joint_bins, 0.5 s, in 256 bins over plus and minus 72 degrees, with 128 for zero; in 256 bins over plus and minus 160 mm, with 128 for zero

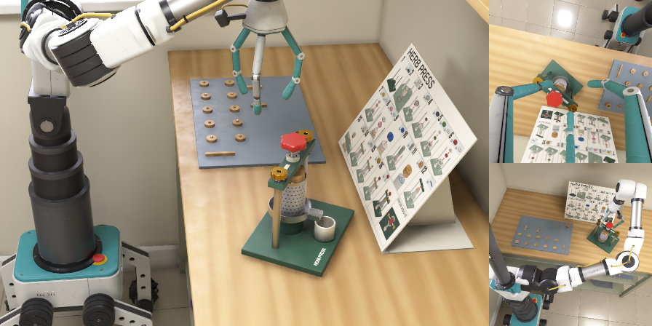R joints 153 68 -122 75 -77 116 112, 477 -501 301, 0 0 -100, 32 95 0, 79, tips 0 -47 199, 40 23 199, -40 23 199. Torso joints 268. Base. Camera 272 -1814 1025, 11 83 -55, 99 -12 2

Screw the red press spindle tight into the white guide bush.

done
